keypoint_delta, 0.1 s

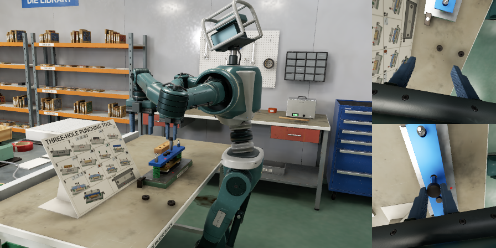R -62 385 1485, 0 100 0, 94 1 -35, 25. L -167 290 1217, 0 100 0, 94 0 -35, 68. Base. Camera 561, 1 21 98, 100 -2 0

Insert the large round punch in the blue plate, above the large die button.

R500506501521500490478499507 L500500500500500501500500500 B500500500
